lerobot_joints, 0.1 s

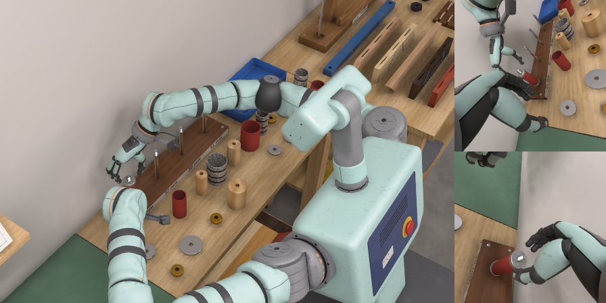R joints 101 21 -61 64 99 -72 22, 618 124 134, 1 0 -100, 49 87 1, 43, tips 12 12 104, 18 67 105, 3 67 105. L joints 81 98 -56 123 120 -61 15, 486 245 169, 0 0 -100, -67 74 1, 41, tips 12 -12 104, 18 -66 105, 3 -67 105. Torso joints 133. Base. Camera -168 884 1350, 38 -58 -72, -82 -57 3
{"right_j1.pos": 101.2, "right_j2.pos": 20.9, "right_j3.pos": -60.8, "right_j4.pos": 63.9, "right_j5.pos": 99.0, "right_j6.pos": -72.4, "right_j7.pos": 21.9, "right_grip.pos": 53, "right_thumb_x.pos": 12.2, "right_thumb_y.pos": 11.7, "right_thumb_z.pos": 104.2, "right_index_x.pos": 17.6, "right_index_y.pos": 67.0, "right_index_z.pos": 105.3, "right_middle_x.pos": 3.2, "right_middle_y.pos": 67.1, "right_middle_z.pos": 105.0, "left_j1.pos": 81.1, "left_j2.pos": 97.8, "left_j3.pos": -55.8, "left_j4.pos": 123.3, "left_j5.pos": 120.4, "left_j6.pos": -60.5, "left_j7.pos": 15.2, "left_grip.pos": 51, "left_thumb_x.pos": 12.3, "left_thumb_y.pos": -12.3, "left_thumb_z.pos": 104.5, "left_index_x.pos": 17.9, "left_index_y.pos": -66.1, "left_index_z.pos": 105.4, "left_middle_x.pos": 3.2, "left_middle_y.pos": -66.5, "left_middle_z.pos": 105.1, "t1.pos": 132.8, "forward.pos": 0.0, "left.pos": 0.0, "turn_left.pos": 0.0}

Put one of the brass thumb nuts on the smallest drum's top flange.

{"right_j1.pos": 102.0, "right_j2.pos": 24.4, "right_j3.pos": -60.5, "right_j4.pos": 68.6, "right_j5.pos": 100.3, "right_j6.pos": -74.7, "right_j7.pos": 25.7, "right_grip.pos": 62, "right_thumb_x.pos": 12.2, "right_thumb_y.pos": 8.1, "right_thumb_z.pos": 104.2, "right_index_x.pos": 17.6, "right_index_y.pos": 70.6, "right_index_z.pos": 105.3, "right_middle_x.pos": 3.2, "right_middle_y.pos": 70.7, "right_middle_z.pos": 105.0, "left_j1.pos": 82.0, "left_j2.pos": 96.9, "left_j3.pos": -56.2, "left_j4.pos": 127.1, "left_j5.pos": 113.6, "left_j6.pos": -59.8, "left_j7.pos": 25.5, "left_grip.pos": 52, "left_thumb_x.pos": 12.4, "left_thumb_y.pos": -12.7, "left_thumb_z.pos": 104.5, "left_index_x.pos": 17.9, "left_index_y.pos": -66.1, "left_index_z.pos": 105.3, "left_middle_x.pos": 3.3, "left_middle_y.pos": -66.0, "left_middle_z.pos": 105.0, "t1.pos": 132.8, "forward.pos": 0.0, "left.pos": 0.1, "turn_left.pos": 0.0}
